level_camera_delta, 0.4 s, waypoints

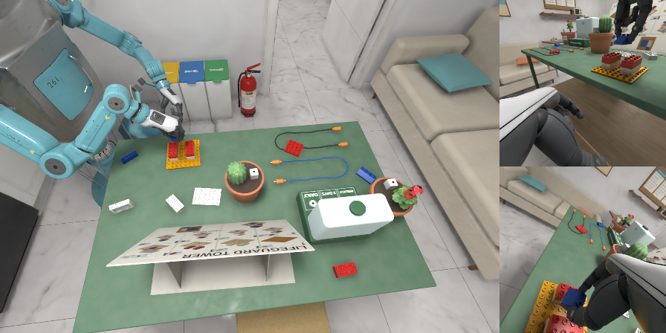R -263 653 526, 3 99 13, 98 0 -21, 15, tips 15 27 124, 15 68 125, 6 45 63. L -346 779 722, -18 79 -59, -96 0 29, 46, tips 15 -5 124, 15 -89 125, 6 -43 74. Base. Camera 756, 1 85 52, 100 -1 0

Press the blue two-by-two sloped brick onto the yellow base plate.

R473530537500468498486t499511497i502488497m500500500 L500500500500500500499t500500500m500500500
